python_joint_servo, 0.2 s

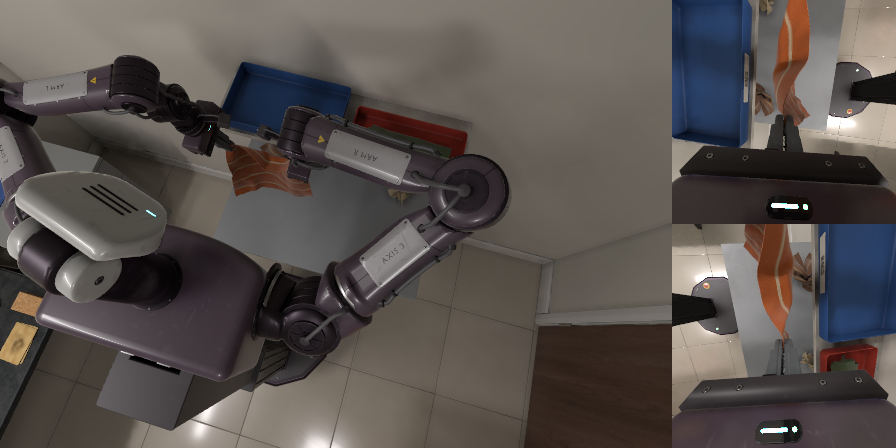R joints 130 36 -119 127 -59 14 90, 411 -83 1237, 17 14 -98, 99 0 17, 2. L joints 93 52 -79 128 -84 4 76, 410 114 1237, 16 -24 -96, -99 0 -17, 2. Torso joints 942. Base. Camera 64 -262 2041, 27 8 -96, 28 -96 0
right.servo_j([2.277, 0.626, -2.071, 2.222, -1.033, 0.240, 1.568])
right.gripper.move(0.002)
left.servo_j([1.631, 0.904, -1.375, 2.228, -1.461, 0.069, 1.328])
left.gripper.move(0.002)
torso.move(0.942)
base.move(0.000, 0.000, 0.000)

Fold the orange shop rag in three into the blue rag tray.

right.servo_j([2.280, 0.641, -2.077, 2.227, -1.033, 0.238, 1.558])
right.gripper.move(0.003)
left.servo_j([1.634, 0.888, -1.376, 2.224, -1.464, 0.067, 1.337])
base.move(0.002, 0.045, -0.001)
